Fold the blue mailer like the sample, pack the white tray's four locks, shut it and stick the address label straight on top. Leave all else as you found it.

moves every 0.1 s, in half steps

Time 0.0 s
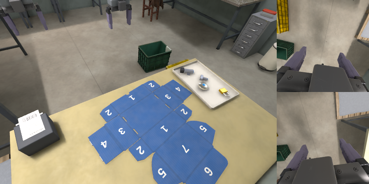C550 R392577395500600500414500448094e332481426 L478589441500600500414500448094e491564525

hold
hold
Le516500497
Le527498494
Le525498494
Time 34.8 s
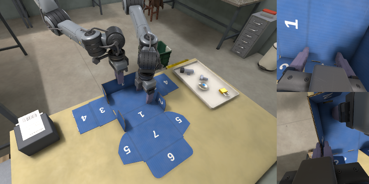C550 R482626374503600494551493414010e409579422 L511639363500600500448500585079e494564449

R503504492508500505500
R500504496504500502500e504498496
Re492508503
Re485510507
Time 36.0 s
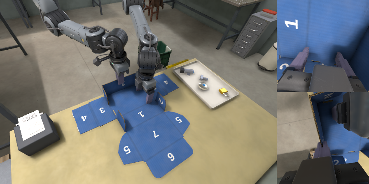C550 R482627373501600498551498414003e408581423 L511639363500600500448500585079e494564449

hold
hold
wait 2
R498504500
R498504496504500502500 L498514506
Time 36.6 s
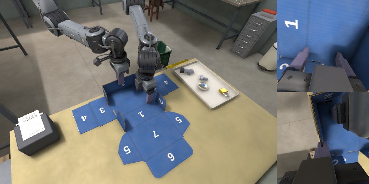C550 R483627373501600498552498414003e408581423 L511639363500600500448500585079e494564449

L500496500498500498500
L509478489494500496504
R496504500500500500500 L532470452483500489500
L550476422471500484505
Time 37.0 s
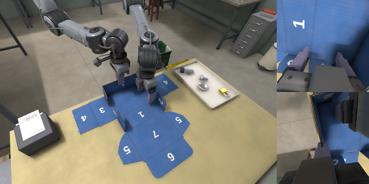C550 R483627372500600498552498415003e408580422 L514635359504600494448507585080e495562448

R498504498 L550484422473500484500
L541490441479500486500
L532494470487500493500
L526500500
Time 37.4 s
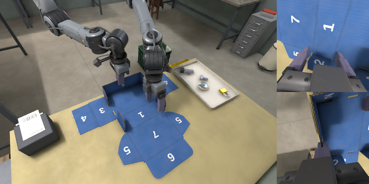C550 R483627372500600499552499415003e409580422 L524632346513597479450525583085e498554442

L529502518
L528500524
L516502525
L502500520
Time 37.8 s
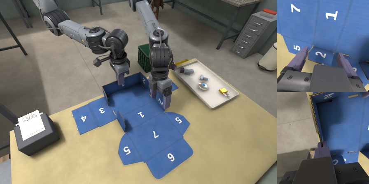C550 R483627372500600498552499415003e408580422 L529632350513597478450526583085e502559448

L492494519502500500500
L488488521506500502500
L484484525508500505500
L482480529510500507500
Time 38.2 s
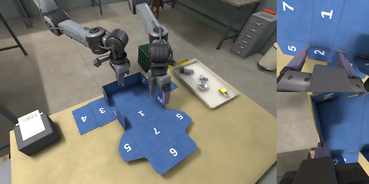C550 R482627372500600499553500415003e409580422 L528629354512597480449523583086e501564452

L479478532511500507500
L477480534511500507500
L475484538511502507500
L475490540513502507493
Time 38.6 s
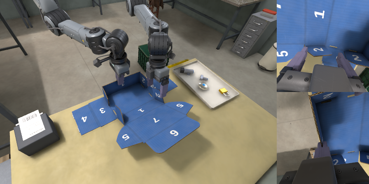C550 R482627372499600500553500415003e409580422 L525624359509599485449517584087e498568455

L475496538513500507500
L477500536513500507484
L479506534513500507500
L480510531513500507478
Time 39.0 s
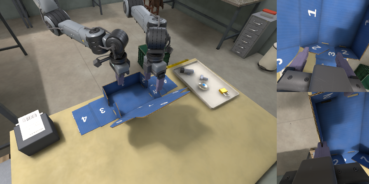C550 R482627372499600500553500415003e409580422 L520620366505600492448509585073e495571457

L480518531513500507500
L482522529511500507496
L484526529510502507500
L486528525510502507497
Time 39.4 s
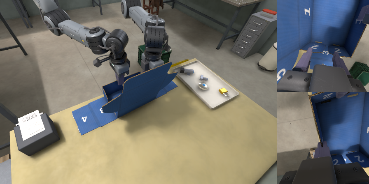C550 R482627372500600499553500415003e409580422 L517621371502600497449504586061e492573458

L489530517508500505500
L493528510
hold
hold
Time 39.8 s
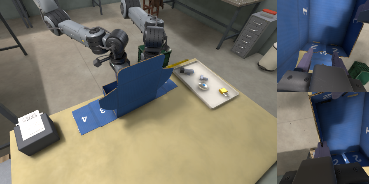C550 R482627372499600500553500415003e409580422 L517621372502600498449503586056e491574459

R500502500498504498513
R500500500
hold
hold
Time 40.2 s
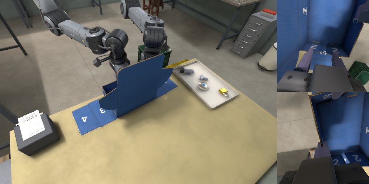C550 R482626372500600499553499415011e409580422 L517621372502600498449503586057e491574459

Re492506501
L495528508
R498492504500502500508
R498478502500500500500
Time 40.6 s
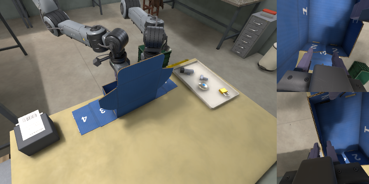C550 R482625372500600499552499414024e408581422 L517621372501600498449502586057e491574459

R490464493492506493500
R475452480475518480500e439528505
R462458469474534474494e424532502
R459480461490554475500
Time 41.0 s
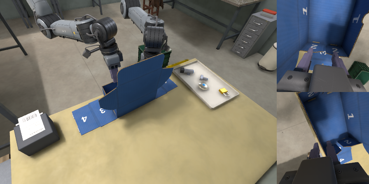C550 R477616366513598484533480408024e398585424 L517621372501600498449502586057e491573459

R462496453502566476490
R462500451504570478500
R460500451504570478496
R460500453504570478500
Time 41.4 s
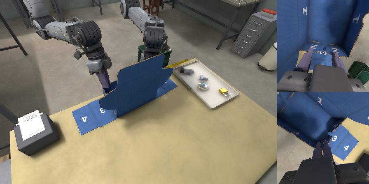C550 R469616355520595478477482404009e391587424 L517621372501600498449502586057e491573459

R460502453504568478500
R460500451504568476500
R458504451504570476491
R456510448504570478500
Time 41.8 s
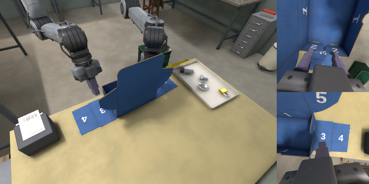C550 R460616344523592469429494430000e387588424 L517621372501600498449502586057e491573459

R454520446507554487500
R452530444510528497500
R450540444514510505500
R444550441515502509500
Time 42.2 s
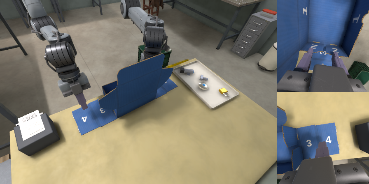C550 R449624331518595473416500446000e390587421 L517621372501600498449502586057e491573459

R443558439515500511500
R443560439515500511500
R455544454511500509500
R479520482
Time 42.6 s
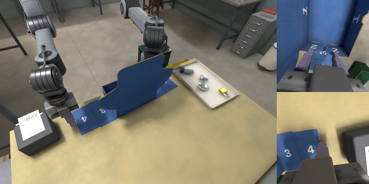C550 R439634319511598483416500446000e394582411 L517621372501600498449502586057e491574459

hold
hold
hold
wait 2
R496502502
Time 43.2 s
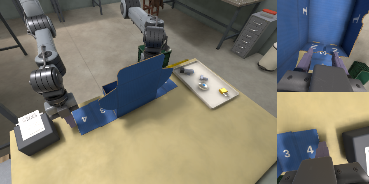C550 R439634319511598482416500446000e394582411 L517621372501600498449502586057e491573459

R496502504
hold
hold
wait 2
Re492502497
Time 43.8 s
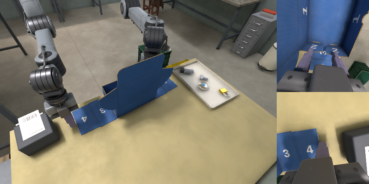C550 R439635320511598482416500446000e393582411 L517621372501600498449502586057e491573459

Re484504495
hold
Re485500491
hold
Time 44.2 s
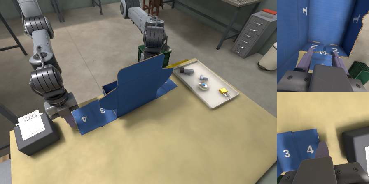C550 R439634320511598482416500446000e390582410 L517621372501600498449502586057e491574459

Re485496487
R500502502e485494483
Re485494481
Re488492479
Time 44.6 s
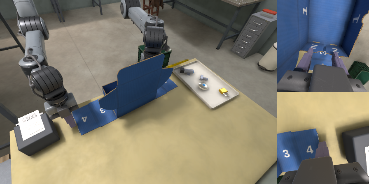C550 R439635320511598482416499446000e387581406 L517621372501600498449502586057e491574459

R498504502e489492481
R498512502e491494487
R500518502
R500520502
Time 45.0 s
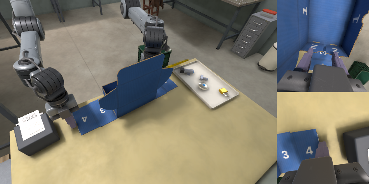C550 R439636319511598482416500446000e385580403 L517621372501600498449502586057e491574459

R502518504
R509510511
R513504513
R513504513
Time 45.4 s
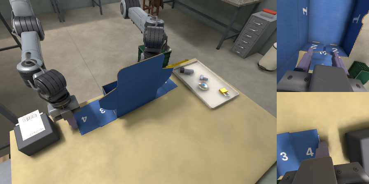C550 R440639320511598482416499446000e385580403 L516621372501600498448502586057e491574459

R511502513
R511496511
R511488509
R515480507498498496500
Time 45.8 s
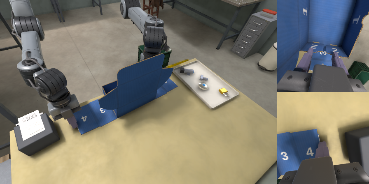C550 R440637320510598482416498446000e385580403 L516621372501600498448502586057e491574459

R520474506497498490500
R522472506502500476500
R524472506507500464500
R527476508509500461500
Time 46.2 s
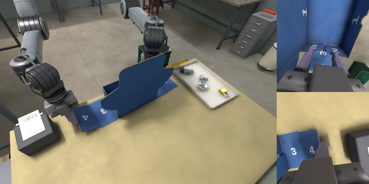C550 R443631320524595482417511446000e389581407 L517621372501600498448502585057e491573458

R533480513509502461500
R541486517509504461500
R546494522511504461500
R542502525515502463500
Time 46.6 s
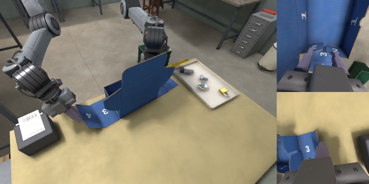C550 R449626321547587486421534449000e399580411 L517621372501600498448502586058e491573458

R498504504500500500510 L500502504500500500500
R496500504500500500505
R500502504
hold
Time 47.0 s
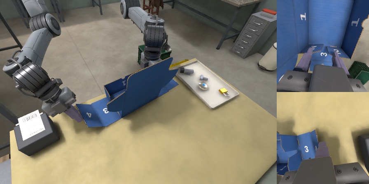C550 R449626321547587486421534449000e398580411 L517620372502600498448503586058e491573458

hold
hold
hold
hold
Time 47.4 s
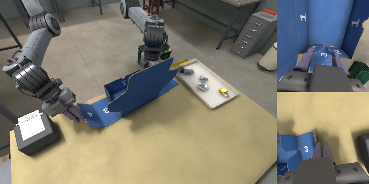C550 R449626321547587486421534449010e398580411 L517620372502600498448502586058e491573458

hold
hold
R509508491505494492500 L500510504504490502494
R518514479509490485500 L502514506506484504486
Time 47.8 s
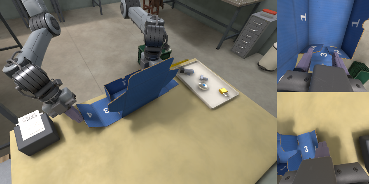C550 R449627320549586488423536448000e399579409 L517620372501600499446502584058e491573458

R521510484512494481500 L502520506504488504500
R516510501512500481500 L501526510502496502479
R511510511509502485500 L501526512
R511506513507500489500 L501528512
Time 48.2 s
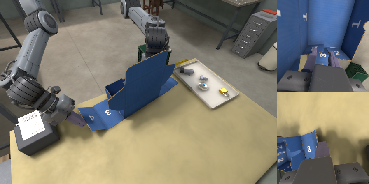C550 R452629318560580495430550450000e400574403 L518621372500600499442501581035e492573458

R515498515 L501530512
R519492518 L499532512
R521492520
R519494518
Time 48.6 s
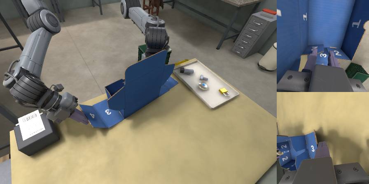C550 R456627320562578496431553450000e403574404 L518622372500600499442501582034e492573459

R521500520 L501530512504498502500
R519504518
R513506515
R509504511
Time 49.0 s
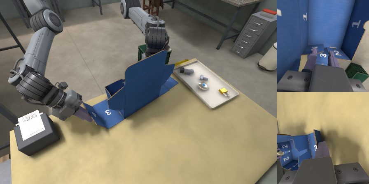C550 R459626323562578496431552450000e404575407 L518622372500600499442501582034e492573458

hold
hold
hold
hold
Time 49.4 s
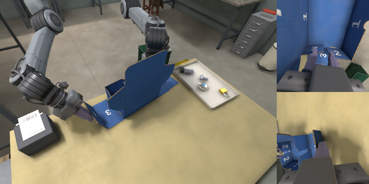C550 R459627323562578496431552450000e405575407 L518622372500600499442501581034e492573458

L503520510504494502506
L505508510504488502526
L507498511
L505492508502496500540
